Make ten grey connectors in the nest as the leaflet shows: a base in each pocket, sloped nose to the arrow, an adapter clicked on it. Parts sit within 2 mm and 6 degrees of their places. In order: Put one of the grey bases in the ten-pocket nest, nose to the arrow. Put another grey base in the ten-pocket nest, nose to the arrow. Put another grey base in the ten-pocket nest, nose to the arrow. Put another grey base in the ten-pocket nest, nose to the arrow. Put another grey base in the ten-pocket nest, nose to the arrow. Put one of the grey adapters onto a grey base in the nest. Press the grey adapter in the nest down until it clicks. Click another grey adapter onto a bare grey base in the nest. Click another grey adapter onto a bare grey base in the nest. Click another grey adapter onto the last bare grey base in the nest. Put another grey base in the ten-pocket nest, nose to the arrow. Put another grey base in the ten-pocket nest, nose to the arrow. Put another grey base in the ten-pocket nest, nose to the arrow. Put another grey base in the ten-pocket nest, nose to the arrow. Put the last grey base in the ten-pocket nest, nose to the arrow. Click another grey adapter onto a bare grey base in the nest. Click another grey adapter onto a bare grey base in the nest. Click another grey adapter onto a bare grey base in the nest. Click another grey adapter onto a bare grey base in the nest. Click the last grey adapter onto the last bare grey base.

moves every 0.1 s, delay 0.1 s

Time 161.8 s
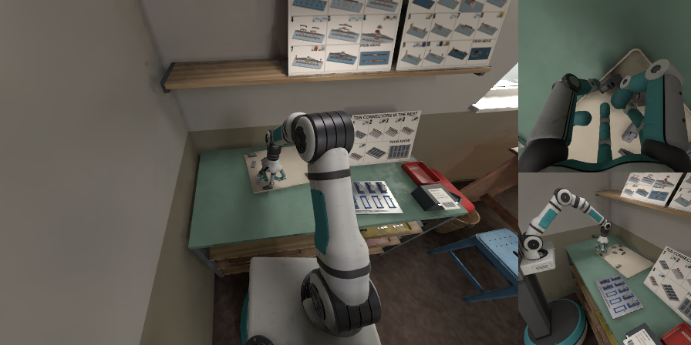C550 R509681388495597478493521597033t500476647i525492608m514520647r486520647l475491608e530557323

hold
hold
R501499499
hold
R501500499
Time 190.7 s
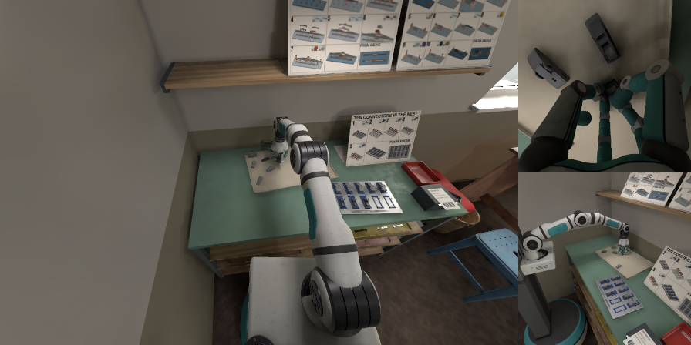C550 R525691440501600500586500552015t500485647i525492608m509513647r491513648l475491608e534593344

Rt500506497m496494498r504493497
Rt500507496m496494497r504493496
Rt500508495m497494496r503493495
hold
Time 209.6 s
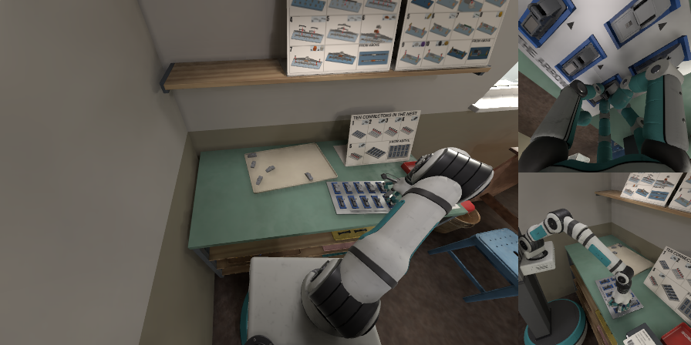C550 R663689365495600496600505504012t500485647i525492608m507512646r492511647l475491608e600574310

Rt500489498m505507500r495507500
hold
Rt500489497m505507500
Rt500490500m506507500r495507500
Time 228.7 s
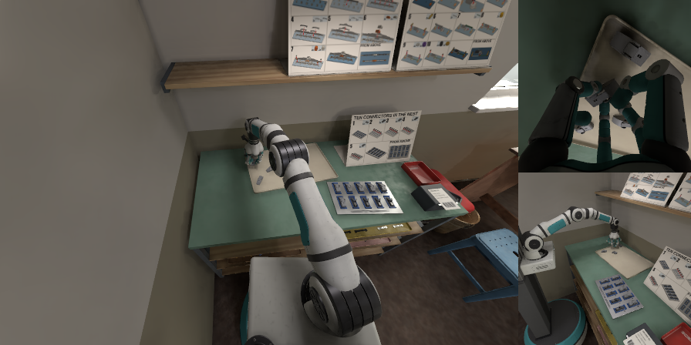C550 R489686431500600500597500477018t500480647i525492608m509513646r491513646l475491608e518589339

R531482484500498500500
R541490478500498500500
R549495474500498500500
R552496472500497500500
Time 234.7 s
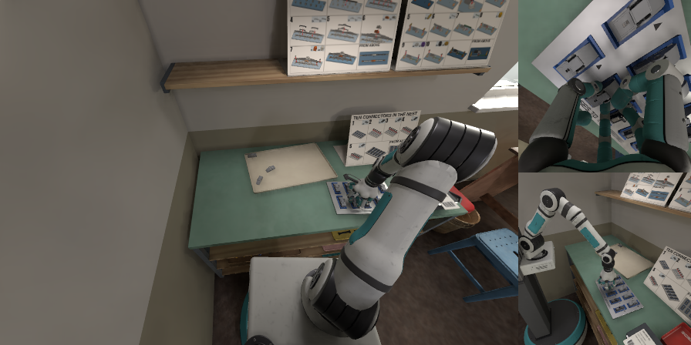C550 R617689364495600500600505503020t500481649i525492608m510515648r491515648l475491608e579553309

Rt500489497m507506500r494506500
Rr494506500
Rt500487498m504508499r494506499
Rt500495501m502510501r496506500
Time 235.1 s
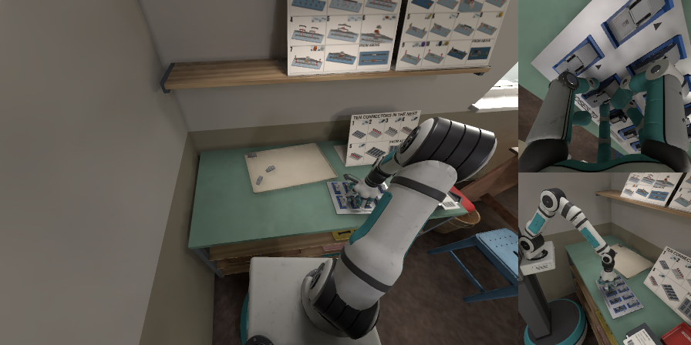C550 R617689364495600500600505503034t500472646i525492608m515517647r486519648l475491608e579553308

Rt500500502m500511502r500501500
Rt500505502m499501501
Rt500505500m498496500
Rm498490499
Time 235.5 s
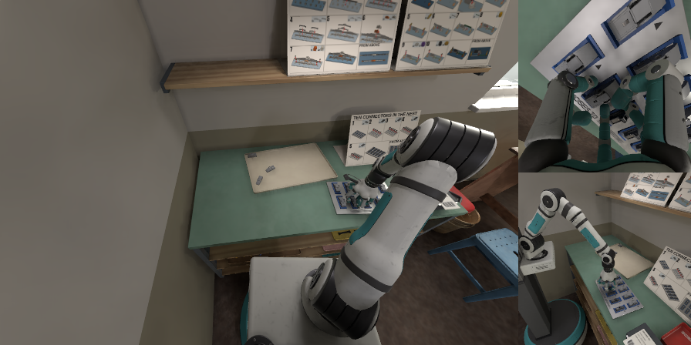C550 R617689364495600500600505503041t500470648i525492608m515526648r485522648l475491608e579553308

hold
Rt500501500m500498499r500500499
Rm501502499
Rm502504500
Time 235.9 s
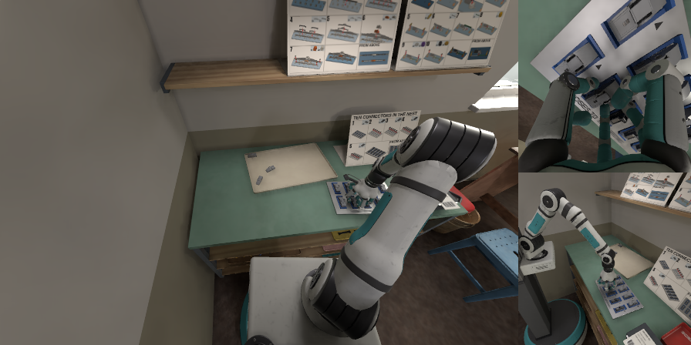C550 R617690364495600499600505503034t500473647i525492608m514518647r485521647l475491608e579553308

R500497499m501503500
R500489499
R498481500
R490478504500495500500
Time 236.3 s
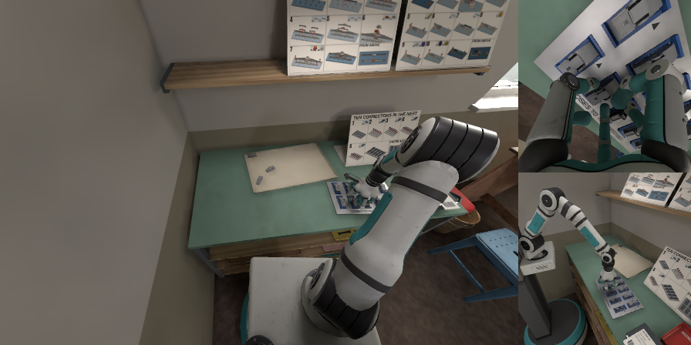C550 R617687364495600500600505503037t500473647i525492608m515521647r485521647l475491608e578552308

R481480510500490500500r499500500
R470487516501484500500
R460494521501478500500
R452497525501472499500
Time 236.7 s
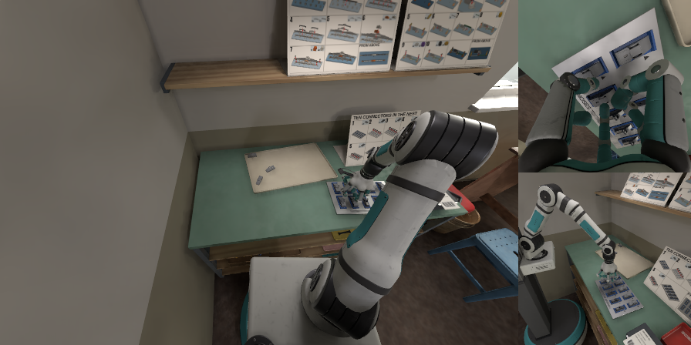C550 R608680370495600499598505521037t500473647i525492608m515522647r484521647l475491608e573548306

R448498527502467499500
R447499527502465500500
R447499527502465500500
R447499528501465500500
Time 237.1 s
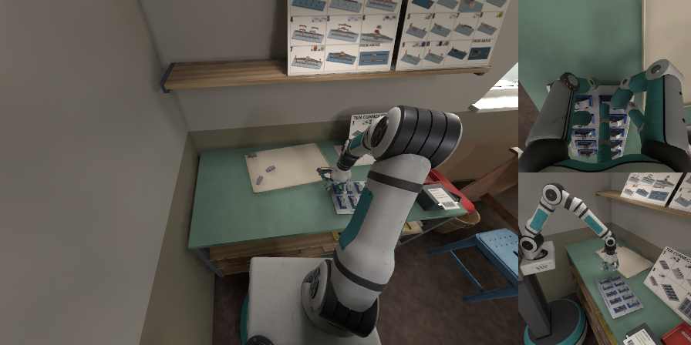C550 R586680381497600499576503565037t500473647i525492608m515522647r484521647l475491608e563548311

R447499528501465500500
R447500528501464500500
R447499528502464500500
R447499528502465500500
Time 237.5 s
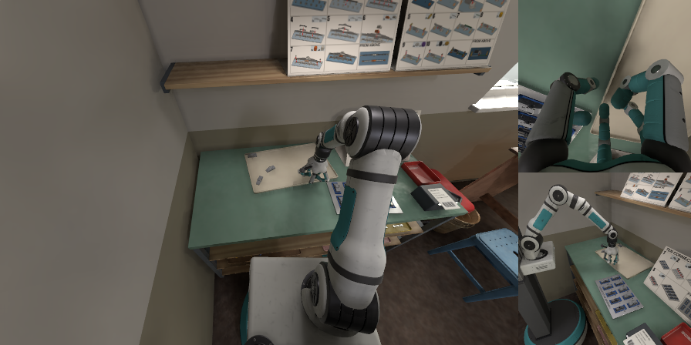C550 R563680394498600499532501595037t500473647i525492608m515522647r484521647l475491608e553550317

R447499528501465500500
R448499528501465500500
R448499528501466500500
R451500526501470500500
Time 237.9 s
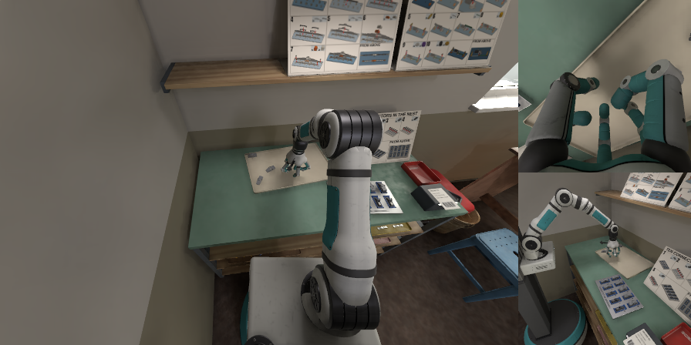C550 R540680406499600500481500598037t500473647i525492608m515522647r484521647l475491608e543556323

R454500524500475500500
R461501521500481500500
R466502518501487500500
R473503514501493501500
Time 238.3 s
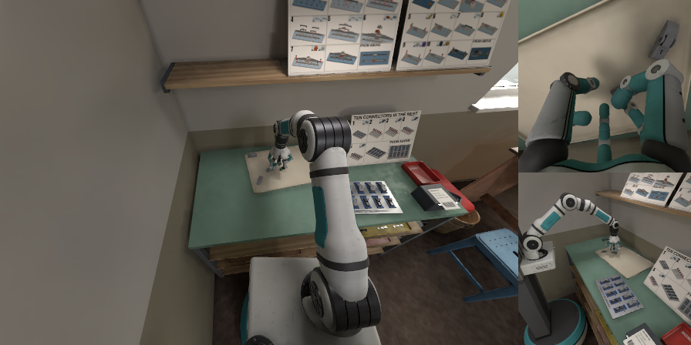C550 R521680416501600499448501586037t500473647i525492608m515522647r484521647l475491608e534564330

R479503510
R487503508
R491503505
hold
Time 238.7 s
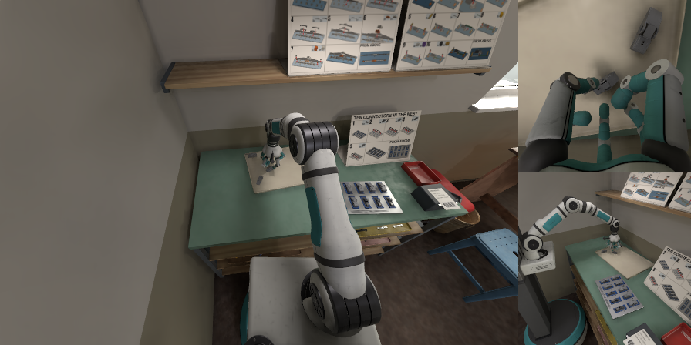C550 R513682421500600500445500584037t500473647i525492608m515522647r484521647l475491608e529569333

hold
R501498499
hold
hold
hold
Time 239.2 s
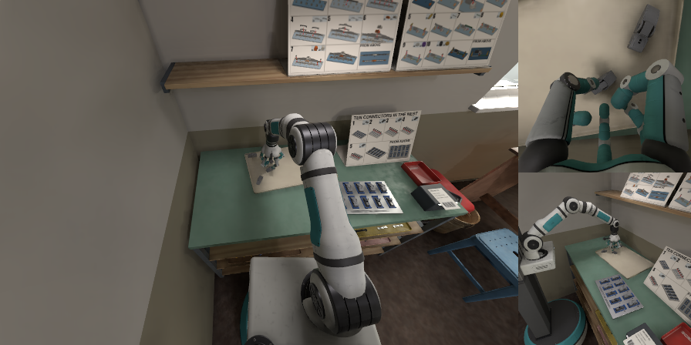C550 R512682421500600500445500584037t500473647i525492608m515522647r484521647l475491608e529570333

R502499499
hold
R502499499
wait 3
R501507499500501500500
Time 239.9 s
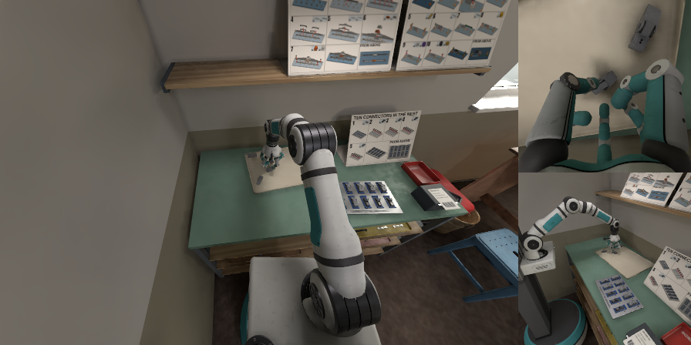C550 R512682421500600500445500584037t500473647i525492608m515522647r484521647l475491608e529570333

R501515499
R501518499
R501514499
R501510499
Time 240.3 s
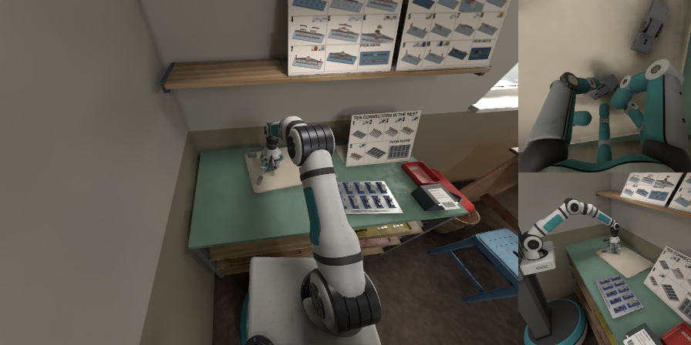C550 R512687421500600500446500584037t500473647i525492608m515522647r484521647l475491608e529573335

R501506499
hold
hold
hold
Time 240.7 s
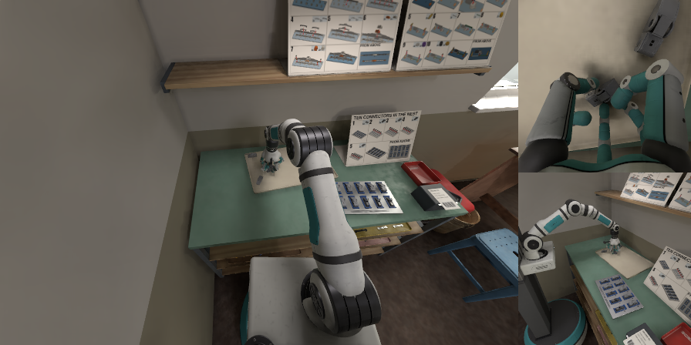C550 R512691421500600500446500584037t500473647i525492608m515522647r484521647l475491608e529575336

Rt500509500m495493500r505493500
R501499499
Rm495492500r506493500
hold
Rt500502499m497495499r504495499
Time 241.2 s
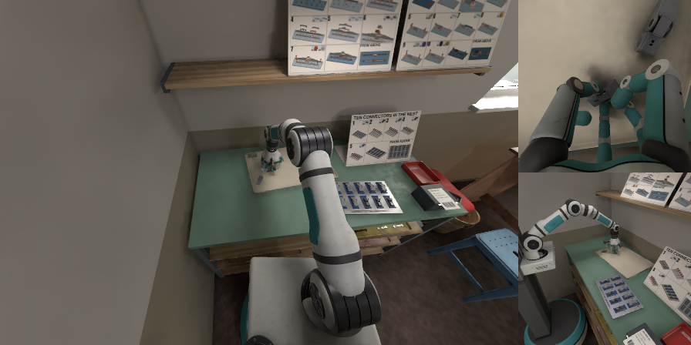C550 R512691421500600500446500584023t500480647i525492608m511516647r488516647l475491608e529575336

Rt500504497m496494498r505494498
Rt500505496m495492497r505492496
Rt500507495m495492496r505492495
Rt500509495r504492494
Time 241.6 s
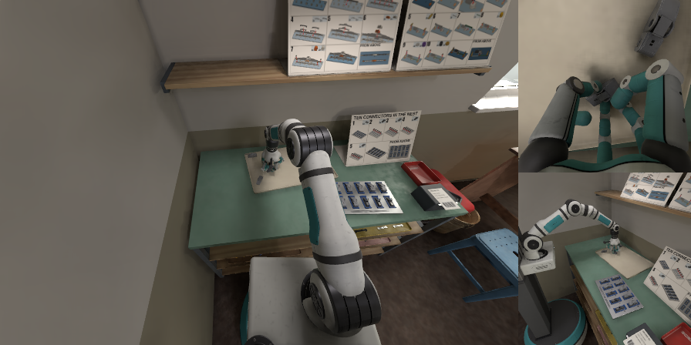C550 R512691421500600500446500584019t500479647i525492608m509513647r491513648l475491608e529575336

Rt500512495m498494495r502494495
hold
hold
R501489499
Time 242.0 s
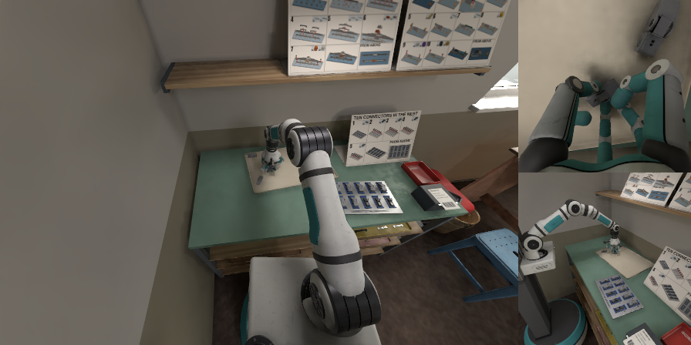C550 R512691421500600500446500584017t500480647i525492608m508513646r493513645l475491608e529575336

R502479498500501500500
R509474495500505500500
R519476490500509500500
R532483485500514500500
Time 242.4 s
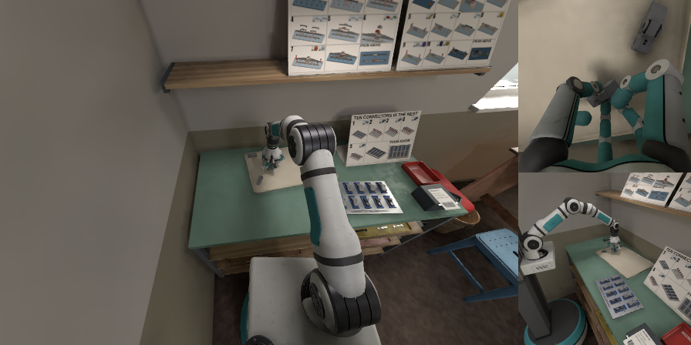C550 R514685420500600500449500586017t500480647i525492608m508513646r493513645l475491608e530570333

R542490480500520500500
R550495476500525500500
R554497474500529500500
R555498474500531500500
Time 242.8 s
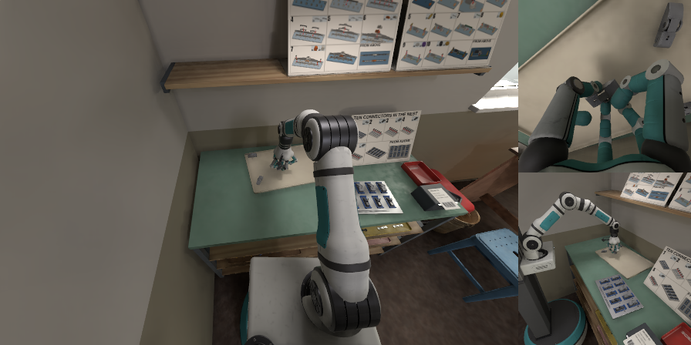C550 R530680413500600500474500597017t500480647i525492608m508513646r493513645l475491608e537561328

R555499474500532500500
R556499473499532500500
R556499473499532500500
R556499473500531499500
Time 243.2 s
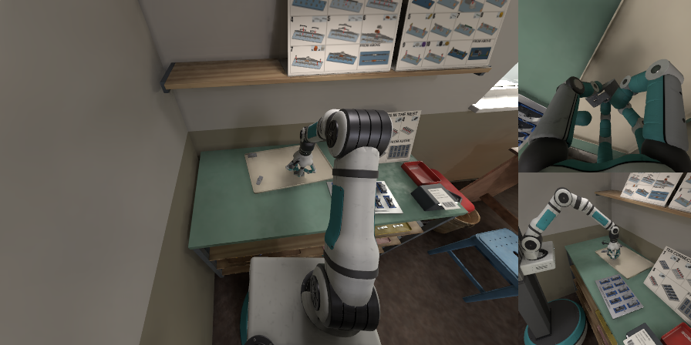C550 R554680402499600500521500598017t500480647i525492608m508513646r493513645l475491608e548554322

R555499473500531499500
R555499473499531500500
R555499474500532500500
R555500473500532499500
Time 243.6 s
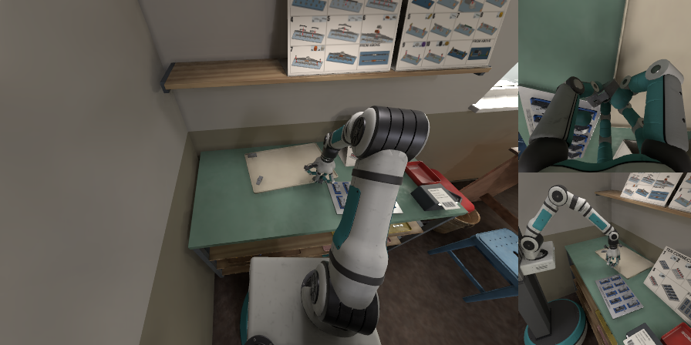C550 R577680391499600500563500577017t500480647i525492608m508513646r493513645l475491608e558550316

R555499473500531499500
R555499473499531500500
R555499474499531500500
R552500475500527499500
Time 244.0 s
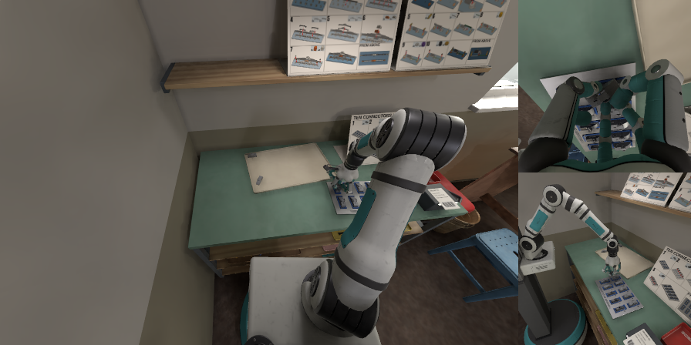C550 R601680380499600500592501540017t500480647i525492608m508513646r493513645l475491608e568550311

R548500477500522499500
R541500479500517499500
R535502482500512499500
R528503486500506499500
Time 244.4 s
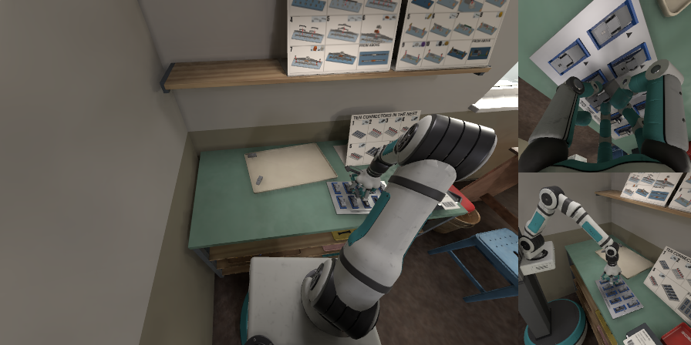C550 R622680370499600500600501506017t500480647i525492608m508513645r493513645l475491608e577551307

R522503489
R516503492
R510503494
R504501497
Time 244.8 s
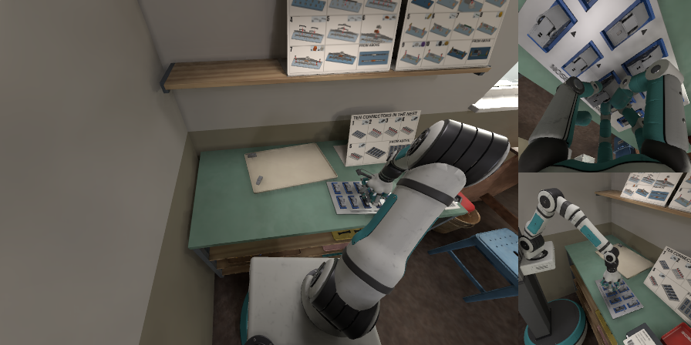C550 R631681366500600500600500500017t500480647i525492608m508513645r493513645l475491608e582553306

hold
hold
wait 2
R499499499
R498499499
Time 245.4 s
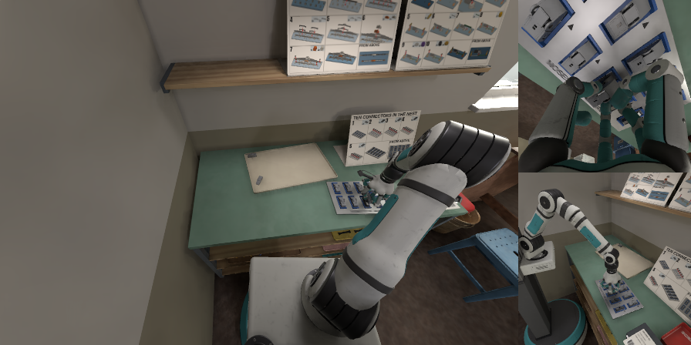C550 R633682365500600500600500501017t500480647i525492608m508513645r493513645l475491608e582553306

hold
hold
hold
R500500499500500504500
R501500499499500506500
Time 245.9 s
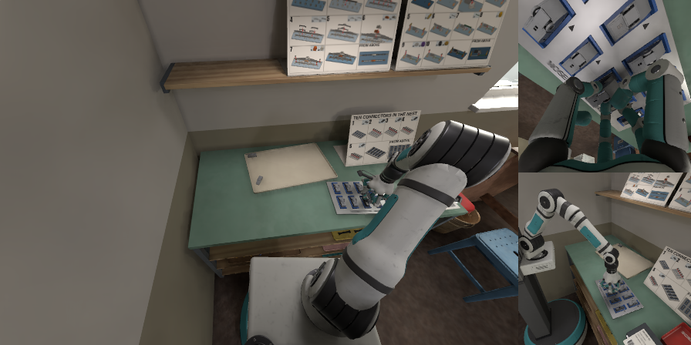C550 R633682365500600500600500501017t500480647i525492608m508513645r493513645l475491608e582553306

R502500499499500506500
R500501499500500504500
R500503499
R499505499
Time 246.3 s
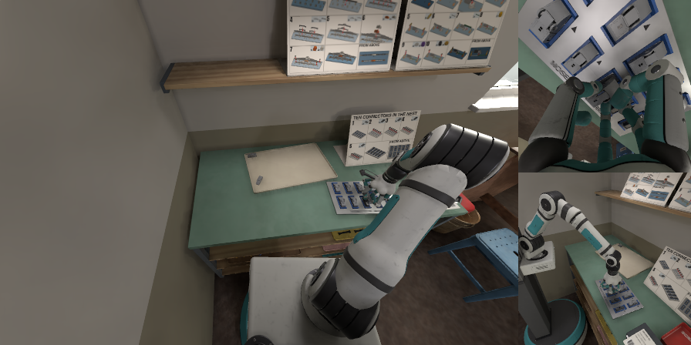C550 R633683365492600499600508501017t500480647i525492608m508513645r493513645l475491608e585555307

R499506499
R499505500
R500503499
R500500499
